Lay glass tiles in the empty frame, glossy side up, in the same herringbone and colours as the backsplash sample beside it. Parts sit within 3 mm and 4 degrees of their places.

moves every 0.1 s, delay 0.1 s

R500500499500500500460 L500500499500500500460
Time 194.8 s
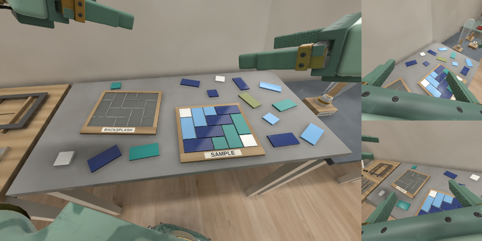C550 R533527312439542567575503567110e620550258 L467515327559540570571515432110e379539292 E515550

R506505499496503498460 L500507501497499500460
R517514498490508494467 L499519503493498499460
R533526496483516490500 L499536507488496499500
R548537492476524487500 L499552509483494499500
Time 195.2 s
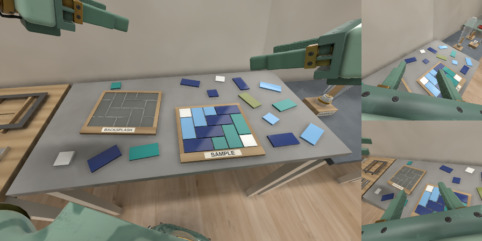C550 R543535311454559567584505553066e623546255 L467526329557548567574506433066e378541290 E515550

R559542488474529486500 L499561511481492500500
R564541484475531486500 L498563511481490501500
R565538481478531487500 L498564511483489502500
R565535478480531488500 L499563510484489504500
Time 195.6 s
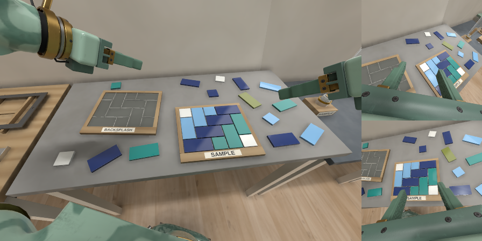C550 R569552304494584553599500512066e629537245 L466553334547565560583491445066e377548288 E515550

R565532476482530490500 L499563510485488506500
R565530474485530491500 L499562511487487507500
R564528472487529492500 L498562510489486508500
R562526470489528492500 L498562510491485509500
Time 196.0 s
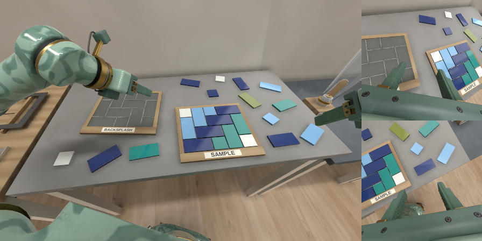C550 R595564293522592531595487472066e633534231 L466579338529579554592491463066e382556292 E515550

R561525469491527493500 L499557509492485509500e519514515
R560524468493526494500 L500550508494487509500e516492519
R559524467495525496500 L499537506497490507500e510478518
R558523465496524496500 L498524504499493505500e506479513
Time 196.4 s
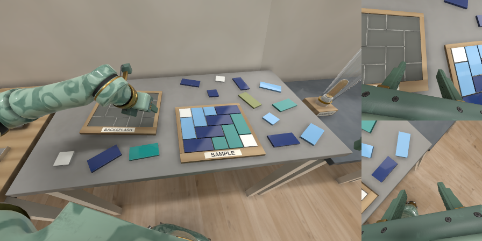C550 R616573282535593514580478445066e635536214 L465596341513585551598498479066e388555299 E515550

R557523465498523497500 L498513501e504488507
R556523466500521497500 L499504500499499501500
R556525465502519498500
R556524466504518498500
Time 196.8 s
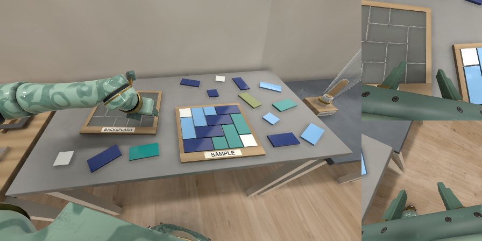C550 R640583267540591501559475424066e634536196 L465600342509586551598500482066e389552300 E515550

R555525466506516499500
R554525467508514499500
R554526469510512499500
R555526470512511498500e488504472
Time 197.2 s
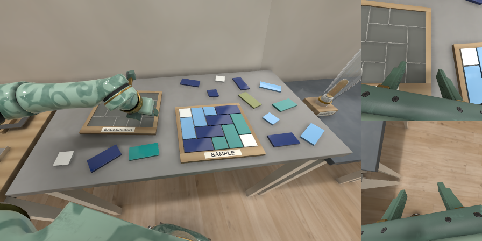C550 R665595252542591502540484410066e629534182 L465600342509586551598500482066e389552301 E515550

R552525473513508497500e489507477
R546522478513506497500e490508480
R535517483511504497500
R523510490508502497500
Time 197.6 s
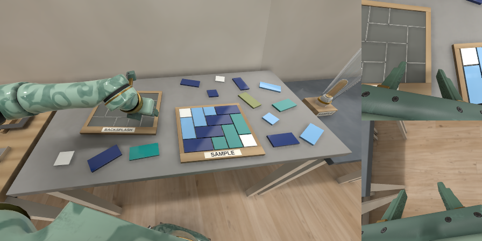C550 R681603244545589512531497405066e625538175 L465600342509586551598500482066e389552301 E515550

R512505495504500498500
R505501499502500499500
hold
hold
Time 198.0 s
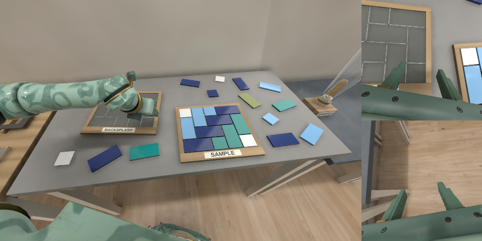C550 R684605243546587515531500405066e625538174 L465600342509586551598500482066e389552301 E515550

hold
B501503505
B504511518
B507522535
B510533551
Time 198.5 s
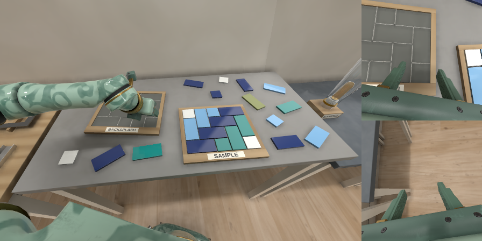C550 R684605243546587515531500405066e625538171 L465600342509586551598500482066e392552302 E515550

B512540562
R499498500 B512544569
B512545570
B512543566
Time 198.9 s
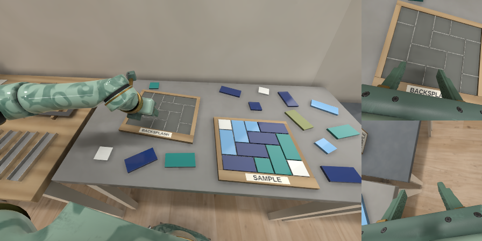C550 R684605243546587515531500405066e626538169 L465600342509586551598500482066e393552302 E515550

B511537558
B509529545
B506518528
hold
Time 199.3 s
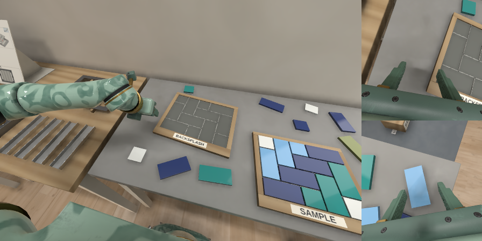C550 R685604243547587515531500405066e626538173 L465600342510586550598500481066e390552300 E515550

hold
hold
hold
hold
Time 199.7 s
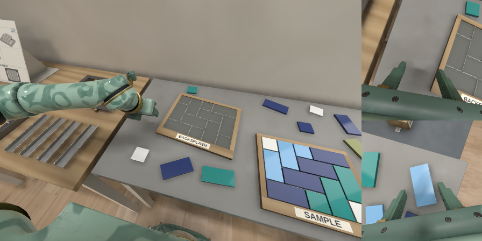C550 R684605243546587515531500405066e625538174 L465600342509586551598500482066e389552301 E515550

E496501
E477506
E446513
E412521
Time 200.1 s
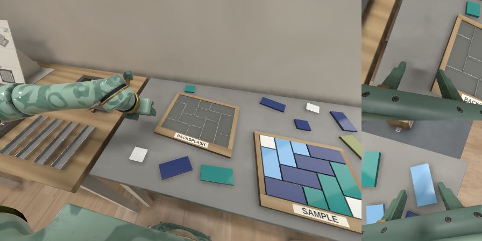C552 R681604265544587520542500409066e630538189 L452600338503586551600500493066e382552288 E508552

E389526
E384528
E400524
E432516
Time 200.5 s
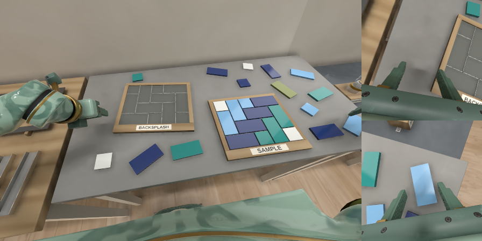C558 R652602337532587536575500434066e636536246 L413598312483586548594500534066e368550238 E484558

hold
hold
hold
hold
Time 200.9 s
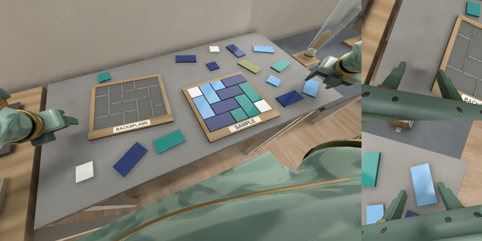C559 R638602356528587540582500443066e633535264 L404597301477586546589500545066e369549222 E477559

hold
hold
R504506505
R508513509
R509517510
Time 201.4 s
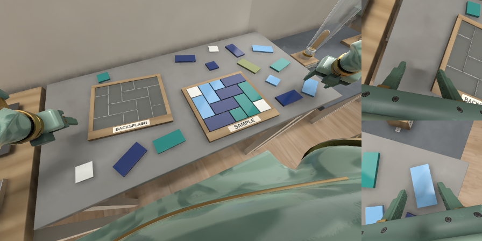C559 R640604357528587540582500443066e632536267 L404597301477586546589500545066e369549222 E477559

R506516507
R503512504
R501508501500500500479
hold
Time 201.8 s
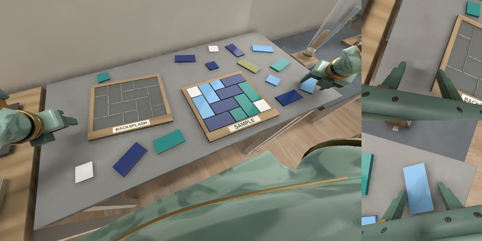C559 R641609360527587540583500444052e632536270 L404597301477586546589500545066e369549222 E477559

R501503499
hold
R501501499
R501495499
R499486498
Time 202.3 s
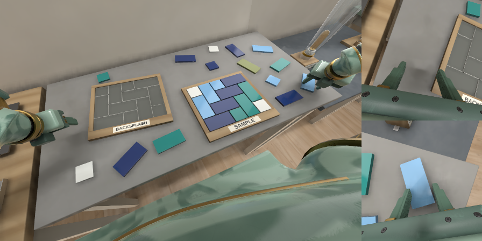C559 R641609360527587540583500444045e632536270 L404597301477586546589500545066e369549222 E477559

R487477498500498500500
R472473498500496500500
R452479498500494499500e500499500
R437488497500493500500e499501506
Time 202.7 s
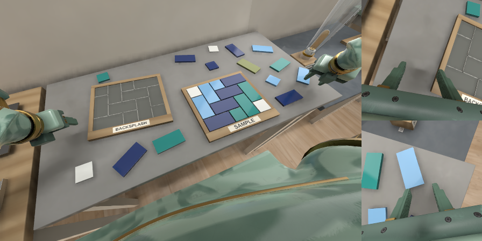C559 R630600359526587541585500448045e632535268 L404597301477586546589500545066e369549222 E477559

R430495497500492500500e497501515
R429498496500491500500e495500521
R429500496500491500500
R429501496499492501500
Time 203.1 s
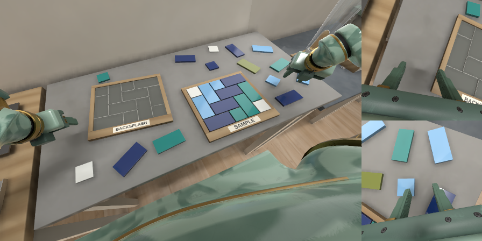C559 R605598358521587544590500457045e630535275 L404597301477586546589500545066e369549222 E477559

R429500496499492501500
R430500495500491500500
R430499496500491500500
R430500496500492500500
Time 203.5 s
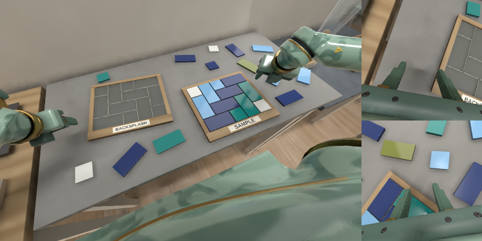C559 R572598356515587546595500469045e623536293 L404597301477586546589500545066e369549222 E477559

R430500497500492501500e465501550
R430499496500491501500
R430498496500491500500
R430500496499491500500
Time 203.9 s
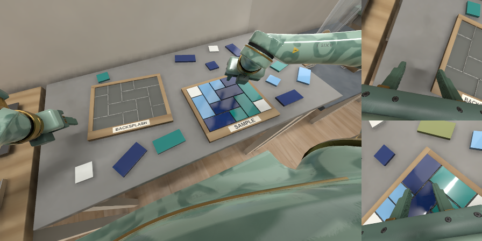C559 R543598355510587548598500481045e607537313 L404597301477586546589500545066e369549222 E477559

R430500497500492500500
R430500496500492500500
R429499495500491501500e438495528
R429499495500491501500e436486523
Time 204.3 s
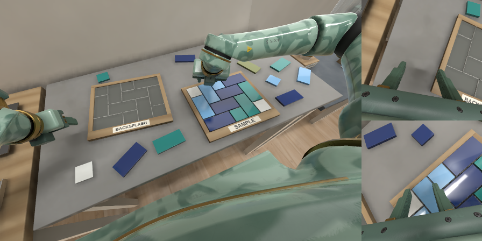C559 R513599353504588548600499492045e582537327 L404597301477586546589500545066e369549222 E477559

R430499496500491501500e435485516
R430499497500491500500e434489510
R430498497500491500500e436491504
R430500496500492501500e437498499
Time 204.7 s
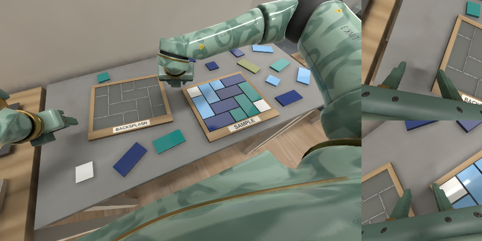C559 R484599352499588548600499505045e554532332 L404598301477586546589500545066e369550222 E477559

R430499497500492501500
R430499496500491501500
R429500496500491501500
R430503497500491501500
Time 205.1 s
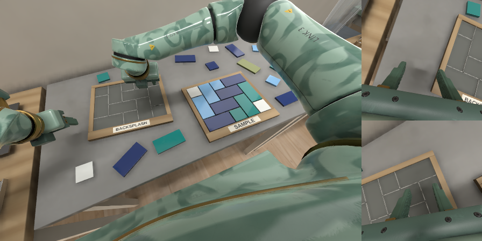C559 R455599350493588547599499516045e529534328 L404597301477586546589500545066e369550222 E477559

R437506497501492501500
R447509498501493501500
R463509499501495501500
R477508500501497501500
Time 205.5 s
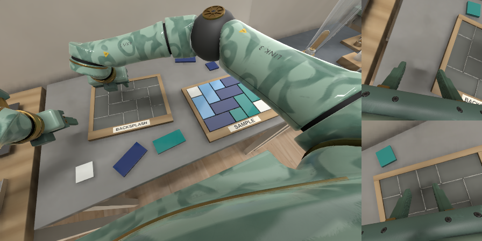C559 R432603348489588547597499525045e510540318 L404598301477586546589500545066e369549222 E477559

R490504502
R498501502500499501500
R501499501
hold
